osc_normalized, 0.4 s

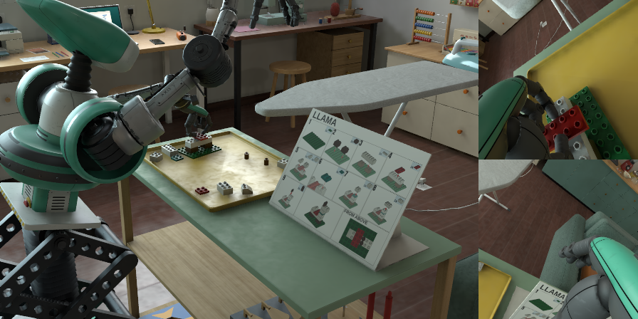R 600 -131 1264, -1 1 -100, 100 -9 -1, 96, tips 15 -12 123, 21 106 124, 4 106 125, -13 107 122, -28 104 102. L 584 265 817, -2 2 -100, -99 -16 2, 12, tips 18 -28 107, 18 -66 108, 6 -45 63, -10 -43 56, -22 -41 51. Base. Camera -352 -1435 1536, 50 77 -38, 84 -55 0

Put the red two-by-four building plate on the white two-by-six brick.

[0.000, 0.000, 0.000, 0.000, 0.000, 0.000, -1.00, 0.000, 0.000, 0.000, 0.000, 0.000, 0.000, 0.000, 0.000, 0.000, 0.000, 0.000, 0.000, 0.000, 0.000, 0.000, -0.002, -0.004, -0.038, 0.000, 0.000, 0.000, 1.00, 0.000, 0.000, 0.000, 0.000, 0.000, 0.000, 0.000, 0.000, 0.000, 0.000, 0.000, 0.000, 0.000, 0.000, 0.000, 0.000, 0.000, 0.000]
